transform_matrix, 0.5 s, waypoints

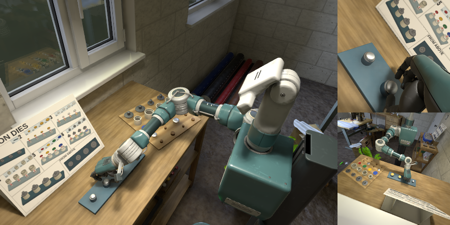R 544 133 34, 0 1 -100, 93 36 0, 20, tips 17 22 107, 17 72 108, 7 44 70, -10 40 63, -22 40 56. Base. Camera 118 525 889, 30 -70 -65, -90 -44 6
matrix: -0.357 0.934 -0.003 0.544 0.934 0.357 0.014 0.133 0.014 0.002 -1.000 0.034; gripper: 0.020; thumb: 0.017 0.022 0.107; index: 0.017 0.072 0.108; middle: 0.007 0.044 0.070; ring: -0.010 0.040 0.063; little: -0.022 0.040 0.056
base: 0.000 0.000 0.000

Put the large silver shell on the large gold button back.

matrix: -0.345 0.938 -0.009 0.539 0.938 0.345 0.009 0.079 0.011 -0.005 -1.000 0.058; gripper: 0.024; thumb: 0.016 0.019 0.107; index: 0.016 0.075 0.108; middle: 0.007 0.044 0.074; ring: -0.010 0.040 0.066; little: -0.022 0.040 0.058
